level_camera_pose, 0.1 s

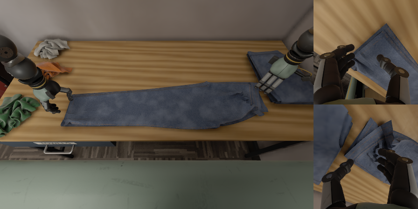R 518 528 412, -1 100 -1, -70 -1 -71, 60, tips 0 -40 145, 23 38 147, 0 38 147, -23 37 147. L -449 574 334, 0 100 0, 72 0 69, 55, tips 0 37 145, 23 -36 146, 0 -35 146, -23 -35 146. Base. Head 0 60. Camera 1427, 0 87 49, 100 0 0
R629632353499600499430499429060t500500500i500500500m500500500r500500500 L388644333500600500572500569055t500500500i500500500m500500500r500500500 B500500500 E500500

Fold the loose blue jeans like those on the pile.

R630632352499600499441499419060m500501500r500501500 L387644333500600500582500558056m500499500
